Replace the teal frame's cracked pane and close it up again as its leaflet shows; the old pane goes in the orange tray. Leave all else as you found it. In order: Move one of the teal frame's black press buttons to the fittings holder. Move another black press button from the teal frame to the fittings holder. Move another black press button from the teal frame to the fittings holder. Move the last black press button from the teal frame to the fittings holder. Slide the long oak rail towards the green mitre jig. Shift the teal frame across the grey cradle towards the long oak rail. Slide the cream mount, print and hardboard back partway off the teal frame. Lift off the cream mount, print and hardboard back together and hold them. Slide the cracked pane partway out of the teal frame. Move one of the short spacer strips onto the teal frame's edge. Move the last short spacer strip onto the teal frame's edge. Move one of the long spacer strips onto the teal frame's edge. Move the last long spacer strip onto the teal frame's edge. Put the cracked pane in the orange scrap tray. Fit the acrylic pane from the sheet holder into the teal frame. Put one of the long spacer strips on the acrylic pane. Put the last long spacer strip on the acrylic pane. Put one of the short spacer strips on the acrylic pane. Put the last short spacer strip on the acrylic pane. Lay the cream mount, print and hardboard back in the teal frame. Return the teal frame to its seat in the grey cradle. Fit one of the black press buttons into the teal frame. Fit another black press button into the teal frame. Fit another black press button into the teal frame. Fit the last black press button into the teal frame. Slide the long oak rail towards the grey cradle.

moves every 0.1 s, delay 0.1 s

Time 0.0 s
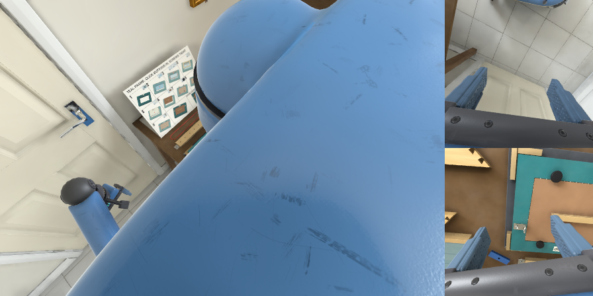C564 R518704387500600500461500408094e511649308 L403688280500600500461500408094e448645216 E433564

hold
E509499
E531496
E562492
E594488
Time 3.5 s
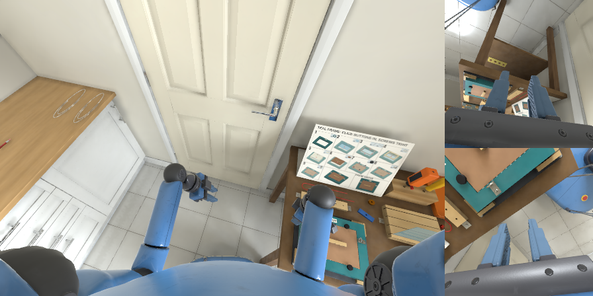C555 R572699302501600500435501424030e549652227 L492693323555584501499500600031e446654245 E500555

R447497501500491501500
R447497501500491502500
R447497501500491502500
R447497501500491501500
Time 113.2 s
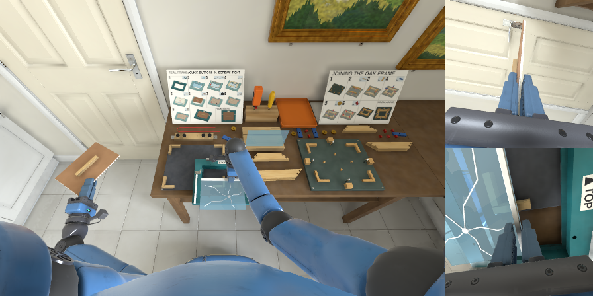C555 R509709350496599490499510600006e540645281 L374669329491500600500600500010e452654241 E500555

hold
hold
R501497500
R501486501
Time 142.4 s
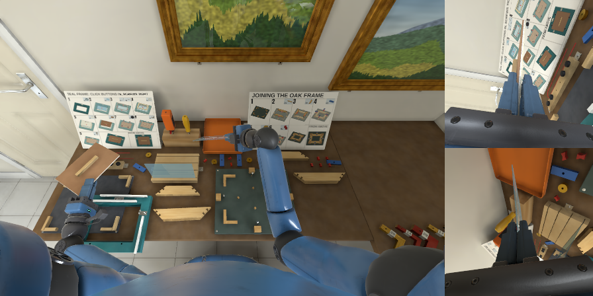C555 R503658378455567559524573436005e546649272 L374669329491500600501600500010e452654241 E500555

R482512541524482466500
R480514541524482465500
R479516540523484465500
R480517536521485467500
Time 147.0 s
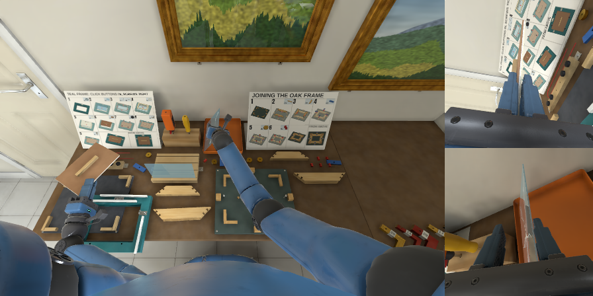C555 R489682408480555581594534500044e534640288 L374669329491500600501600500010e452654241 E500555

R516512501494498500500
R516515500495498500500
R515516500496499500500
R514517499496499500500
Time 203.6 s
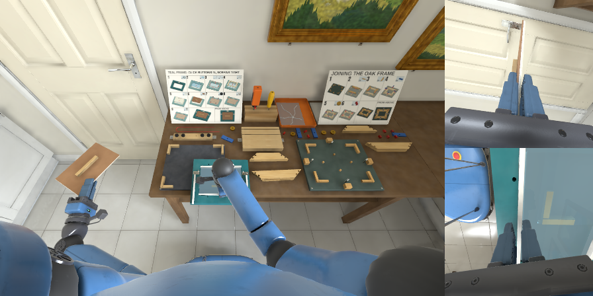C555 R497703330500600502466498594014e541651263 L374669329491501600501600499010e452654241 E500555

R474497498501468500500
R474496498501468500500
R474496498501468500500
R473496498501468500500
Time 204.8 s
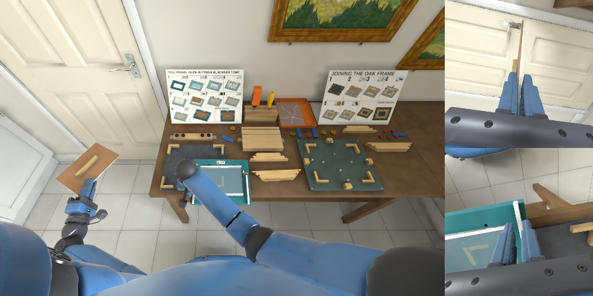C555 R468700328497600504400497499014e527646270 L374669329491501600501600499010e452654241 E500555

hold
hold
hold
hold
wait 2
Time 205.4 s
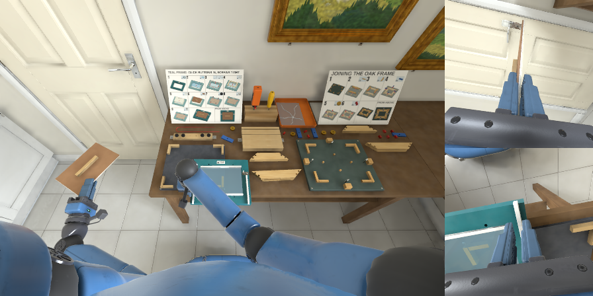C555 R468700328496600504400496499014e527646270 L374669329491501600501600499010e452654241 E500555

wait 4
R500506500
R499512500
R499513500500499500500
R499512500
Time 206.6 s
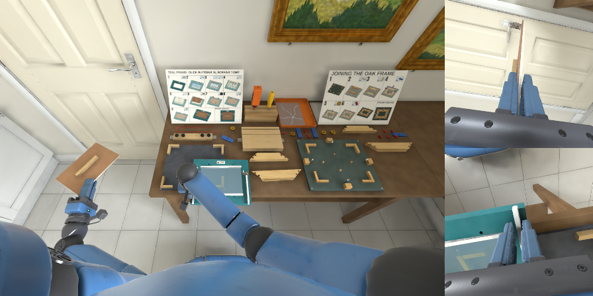C555 R468706328496600504400496499014e527646270 L374669329491501600501600499010e452654241 E500555

hold
hold
hold
hold
R500500500500500500486
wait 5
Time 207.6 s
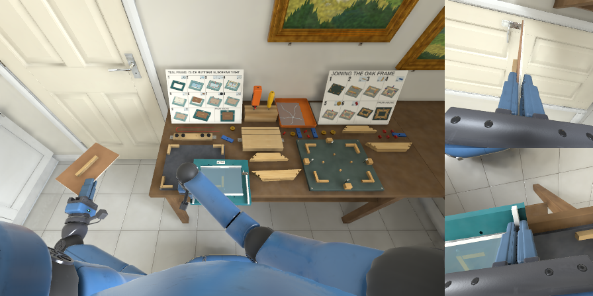C555 R468706328496600504400496499006e527646270 L374669329491501600501600499010e452654241 E500555

R500496500
R500485499
R501475499
R503470501
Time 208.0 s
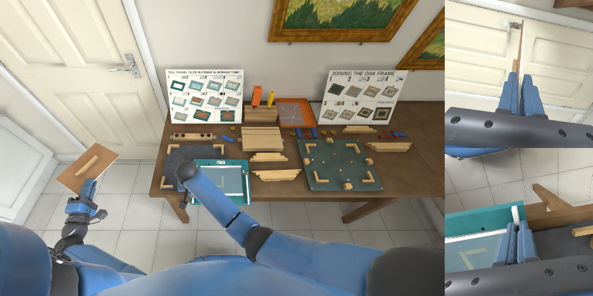C555 R468701328496600504400496499006e527646270 L374669329491501600501600499010e452654241 E500555

R507471506499503500500
R514479517498513499500
R520491525497520497500
R519507525497519497500
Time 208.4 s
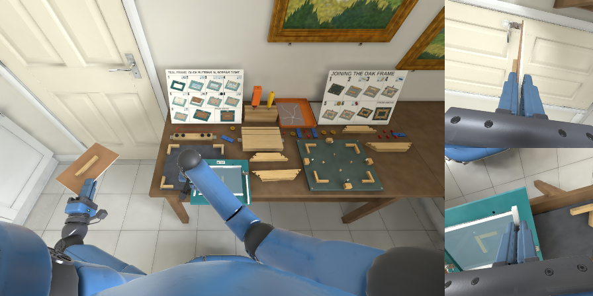C555 R472691333498600503401497512006e527645272 L374669329491501600501600499010e452654241 E500555

R514519520498514499500
R508526510499507500500
R503528502
R500523500501500500500
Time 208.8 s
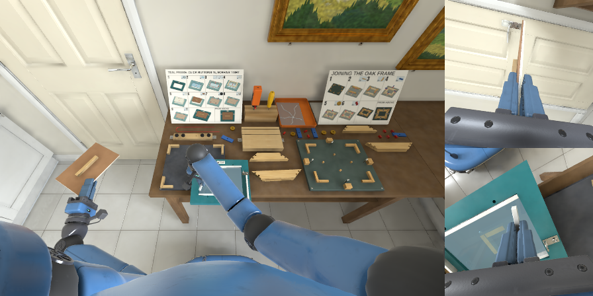C555 R477700340500600499404500529006e527643277 L374669329491501600501600499010e452654240 E500555

R499515500501499500500
R498508500500496500500
R497504499500493500500
R496501499500490500500
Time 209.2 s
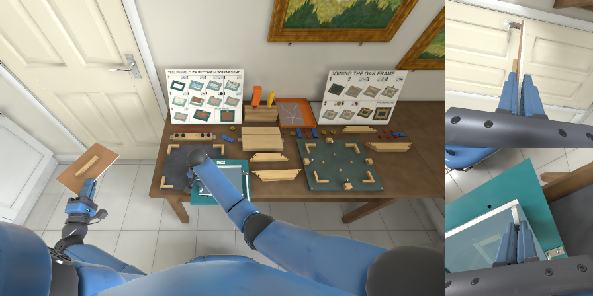C555 R477706340500600500403500523006e527643278 L374669329491501600501600499010e452654241 E500555

R496500499500489500500
R496500499500490500500
R497500499500491500500
R497500499500491500500
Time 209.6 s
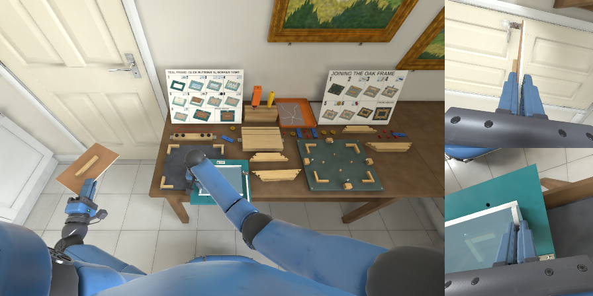C555 R475706340500600500400500509006e526642278 L374669329491501600501600499010e452654241 E500555

R497500499500492500500
R498500500500495500500
hold
hold
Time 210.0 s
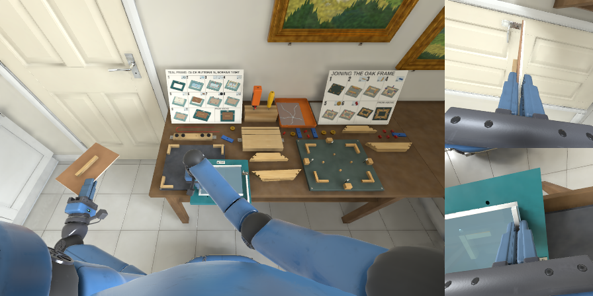C555 R474707340500600500400500499006e525642278 L374669329491501600501600499010e452654241 E500555

hold
hold
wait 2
R500500500501500500510
R500500500501500500508
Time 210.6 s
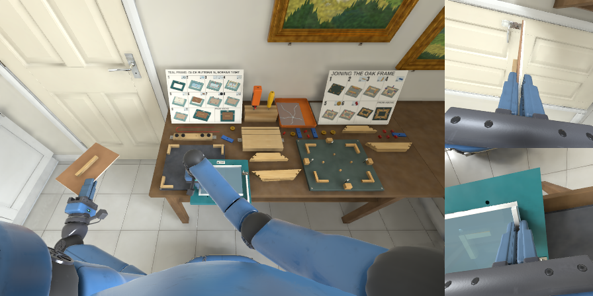C555 R474706340500600500400500500006e525642278 L374669329491501600501600499010e452654241 E500555

hold
hold
hold
hold
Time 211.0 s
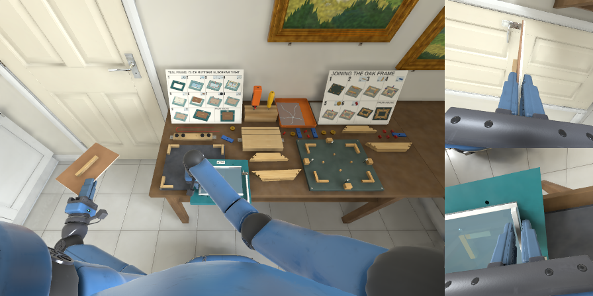C555 R474707340500600501400500499014e525642278 L374669329491501600501600499010e452654241 E500555

R501498499
R509492498
R519487497
R533490495500500501500
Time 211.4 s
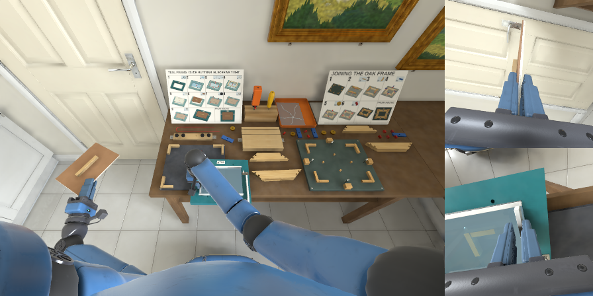C555 R478703339500600501400500499014e528644276 L374669329491501600501600499010e452654241 E500555

R545496493501500501500
R550499492501500501500
R550500492501500501500
R550500493501500501500
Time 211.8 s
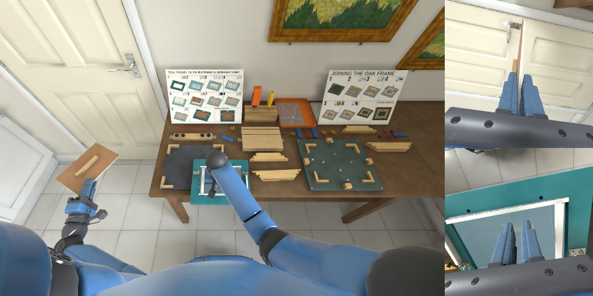C555 R496702336498600502400498499014e538649269 L374669329491501600501600499010e452654241 E500555

R550499493
R549499492501500500500
R548500493
R540500494501500500500
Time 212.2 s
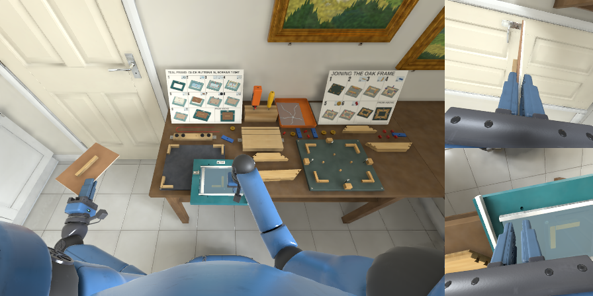C555 R521702333496600504400496499014e550653256 L374669329491501600501600499010e452654241 E500555

R529499496
R516500498
R505500499500500500500
hold
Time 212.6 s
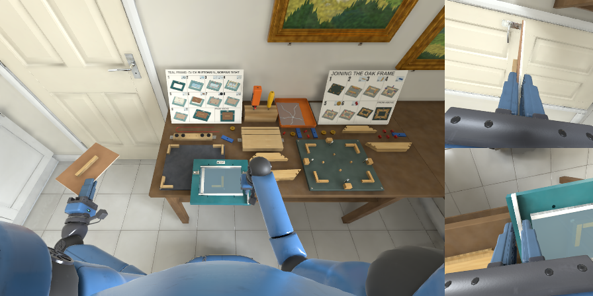C555 R529702332496600504400496499014e552653252 L374669329491501600501600499010e452654241 E500555

hold
R500500500
hold
hold
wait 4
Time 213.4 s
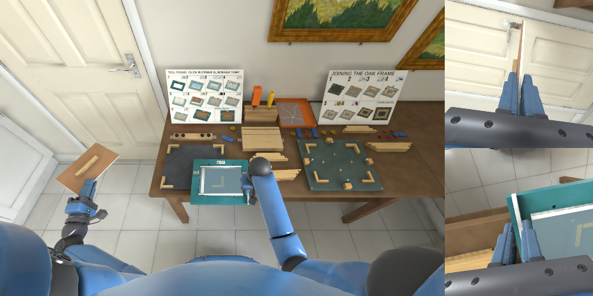C555 R529702332496600504400496499014e552653252 L374669329491501600501600499010e452654241 E500555

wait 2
R500506501
R499513501
R499514501
R500512501
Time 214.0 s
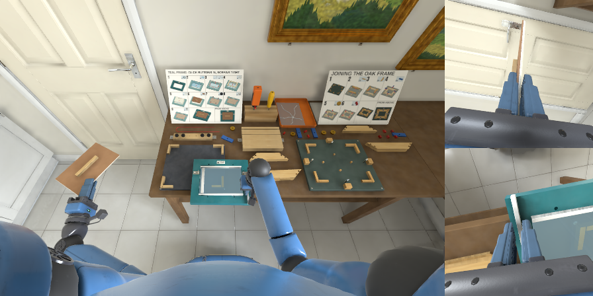C555 R529706332496600504400496499014e552653253 L374669329491501600501600499010e452654241 E500555

R500507500
hold
hold
hold
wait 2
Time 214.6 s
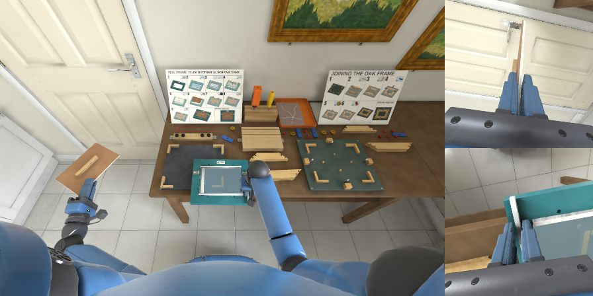C555 R528708332496600504400496499014e552653252 L374669329491501600501600499010e452654241 E500555

hold
hold
hold
hold
R500500500500500500486
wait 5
R501493499
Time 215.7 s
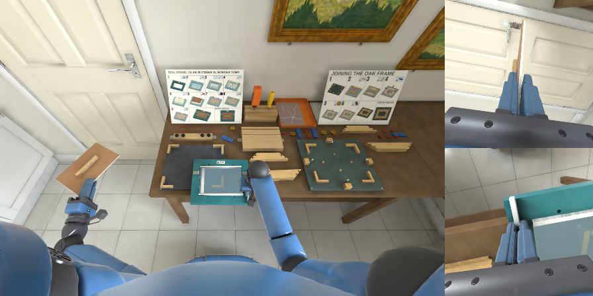C555 R528708332496600504400496499006e552653253 L374669329491501600501600499010e452654241 E500555

R501481499
R500473500
R498470502
R492473509499495499500
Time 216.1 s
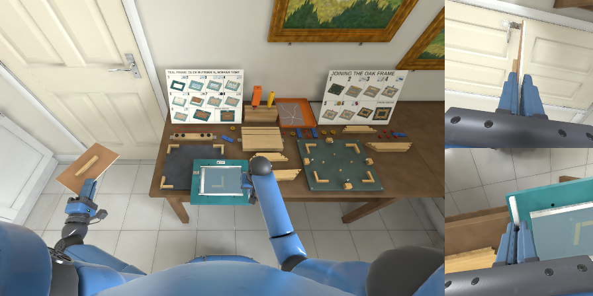C555 R528697332496600505400496499006e551653254 L374669329491501600501600499010e452654241 E500555

R482481520498485497500
R477494526497480497500
R479509524498483497500
R485521517499489498500
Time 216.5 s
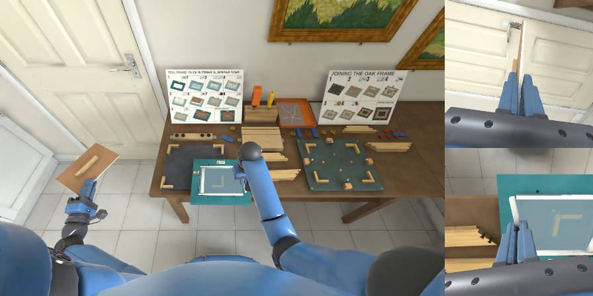C555 R520695342500600500403500475006e546650267 L374669329491501600501600499010e452654240 E500555

R493528507500495500500
R499527500
R501521499
R501514499500502500500
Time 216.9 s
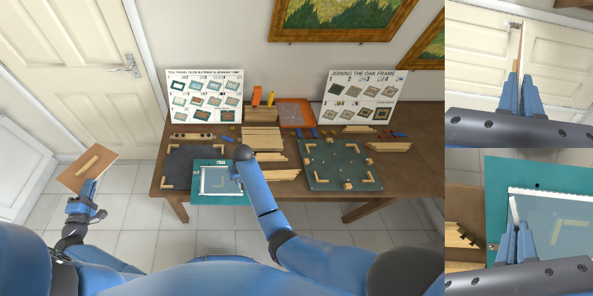C555 R518706344500600500404500470006e545650269 L374669329491501600501600499010e452654241 E500555

R503508500500505500500
R505504500500508500500
R506501499500510500500
R506500499500511500500
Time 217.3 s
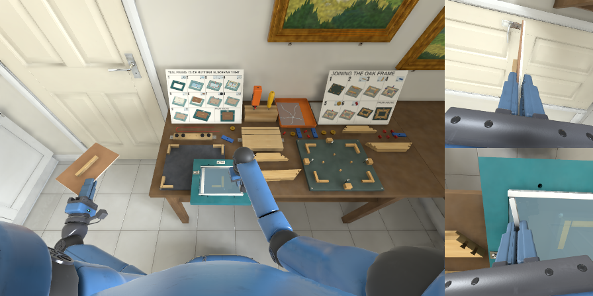C555 R519708344500600500402500479006e545650268 L374669329491501600501600499010e452654240 E500555

R506500499500510500500
R505500500500509500500
R505499500500509500500
R504499500500507500500
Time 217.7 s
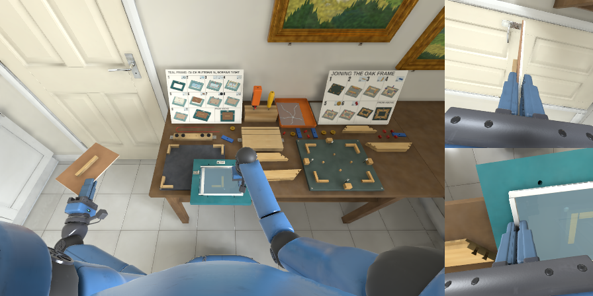C555 R522708344500600500400500496006e546650268 L374669329491501600501600499010e452654241 E500555

hold
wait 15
R501500500500501500514
hold
hold
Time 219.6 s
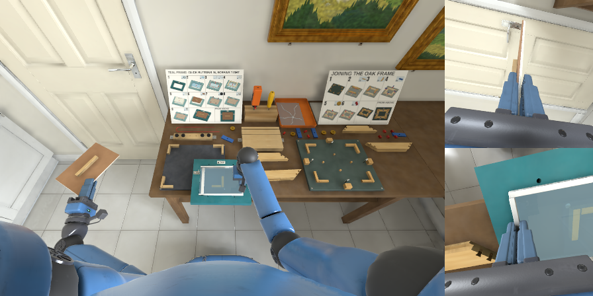C555 R522708344500600500400500499006e546650268 L374669329491501600501600499010e452654241 E500555

hold
hold
hold
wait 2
R500497499
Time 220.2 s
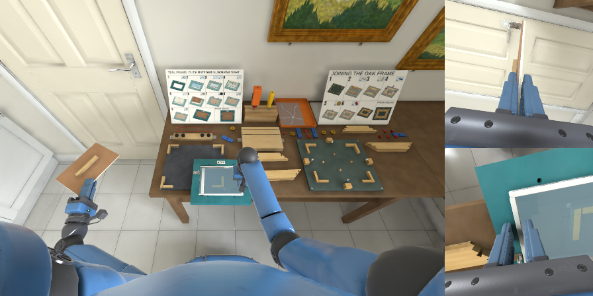C555 R522708344500600500400500500020e546650268 L374669329491501600501600499010e452654241 E500555

R500489499
R497482500
R486485502
R473491503
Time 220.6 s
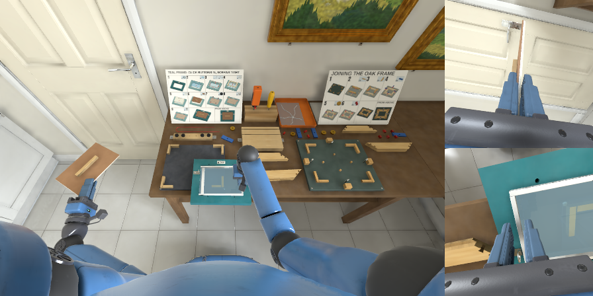C555 R522704344500600500400500500020e546650268 L374669329491501600501600499010e452654241 E500555

R463496504
R456499505
R454499505
R454499505
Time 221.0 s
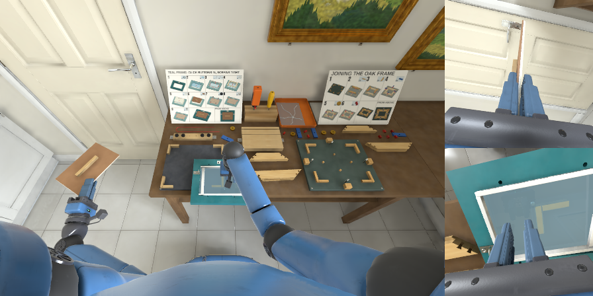C555 R504702346500600500400500500020e538647275 L374669329491501600501600499010e452654241 E500555

R455499505
R457499504
R465499503
R476499502
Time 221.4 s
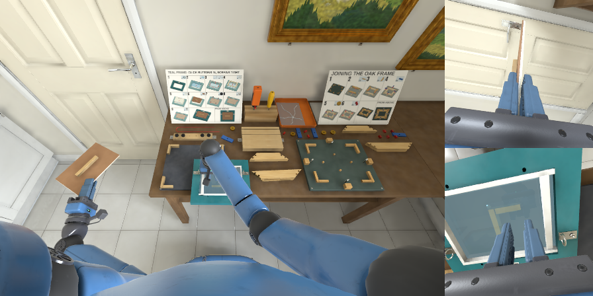C555 R484702348500600500400500500020e528641282 L374669329491501600501600499010e452654241 E500555

R488499501
R497499500
hold
hold
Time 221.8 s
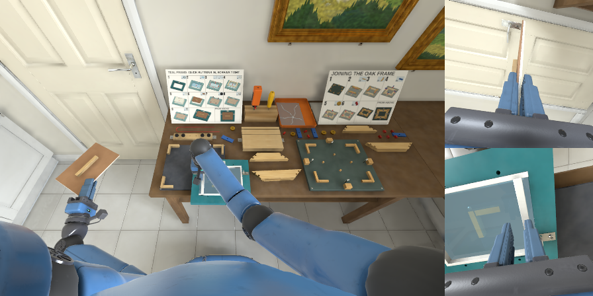C555 R480701348500600500400500500020e526640283 L374669329491501600501600499010e452654241 E500555

hold
hold
hold
hold
hold
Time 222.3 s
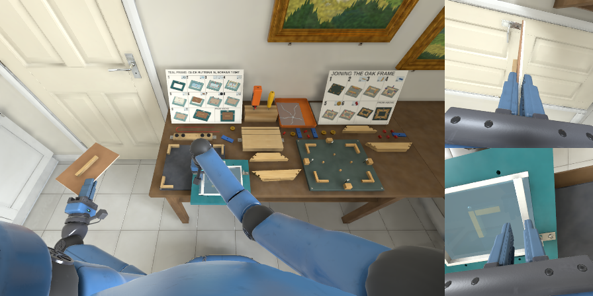C555 R480701348500600500400500500020e526640283 L374669329491501600501600499010e452654241 E500555

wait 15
R500506500500499500500
R501511500
R501513500500499500500
R501512500
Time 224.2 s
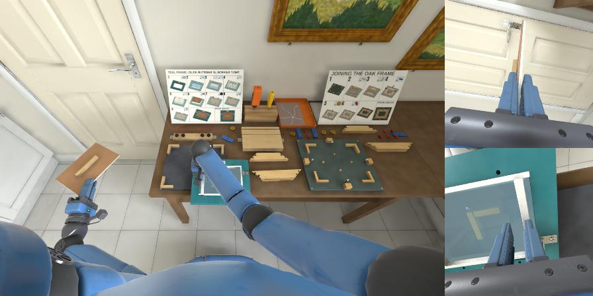C555 R480705348500600500400500499020e526640283 L374669329491501600501600499010e452654241 E500555

R500509500501499500500
R500506500
R502505500
R503503500
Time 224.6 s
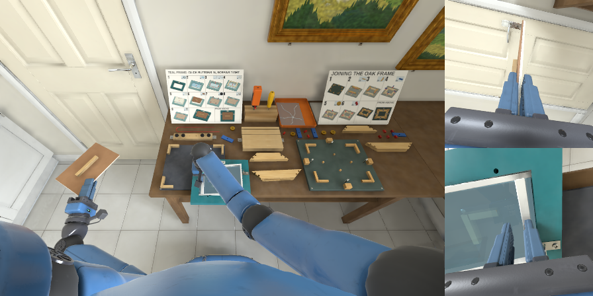C555 R480708349500600500400500497020e526640284 L374669329491501600501600499010e452654241 E500555

R505503499
R507503499
R508503500
R507503500
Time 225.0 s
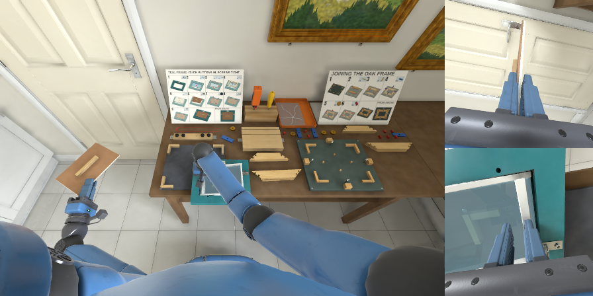C555 R481708349499600500400499497020e527640283 L374669329491501600501600499010e452654241 E500555

R505501499
R503498498
R499493495501500499500
R496489491503500499500
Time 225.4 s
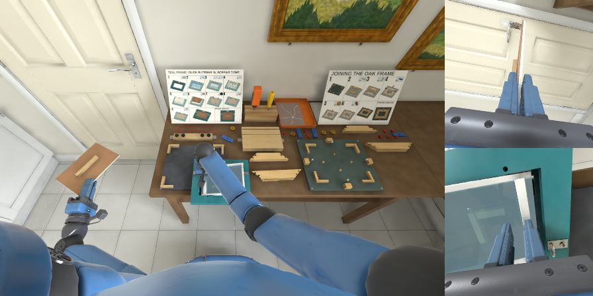C555 R483707348500600501400500498020e528641281 L374669329491501600501600499010e452654241 E500555

R495491484507500500500
R496496478509500500500
R496498476509500500500
R497499480509500500500
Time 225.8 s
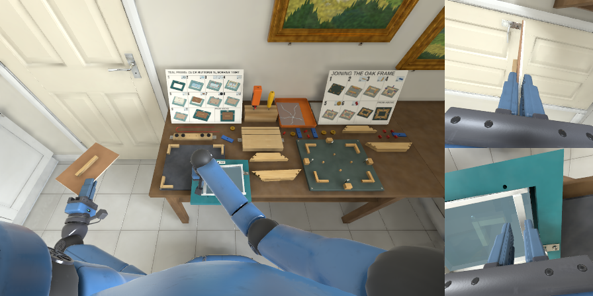C555 R481704341500599511400500498020e532647270 L374669329491501600501600499010e452654241 E500555

R498500489
hold
R500500500
hold
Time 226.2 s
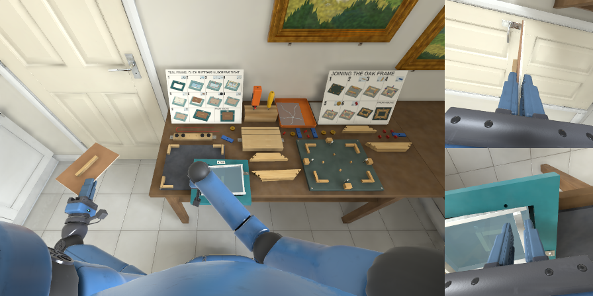C555 R480704336500598517400500498020e533648267 L374669329491501600501600499010e452654241 E500555

hold
hold
hold
hold
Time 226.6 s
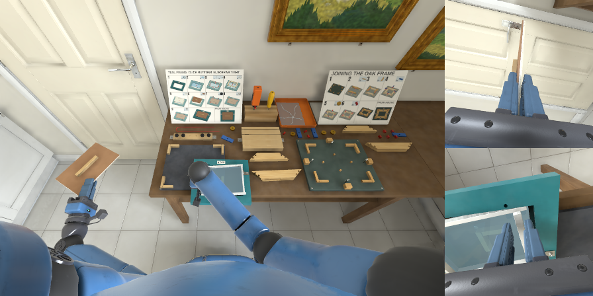C555 R480704336500599517400500498020e533648267 L374669329491501600501600499010e452654241 E500555

hold
hold
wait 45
R499503499496498495500
R498507499493497491500
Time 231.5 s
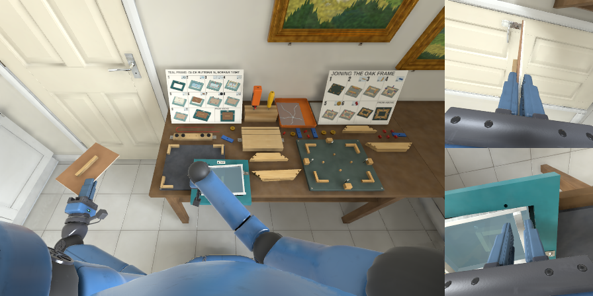C555 R480704336501599516400502497020e532648268 L374669329491501600501600499010e452654241 E500555

R499508499495499494500
R500508499498500498500
hold
R501501499
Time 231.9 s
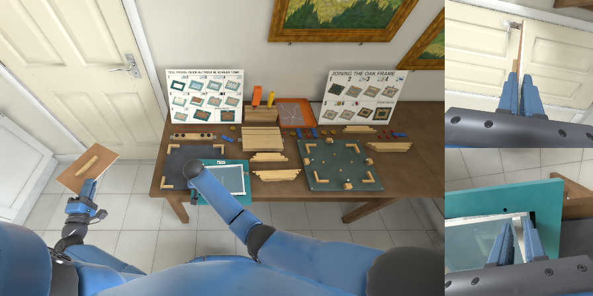C555 R480708336509599510401509495020e529646271 L374669329491501600501600499010e452654240 E500555

hold
hold
hold
hold
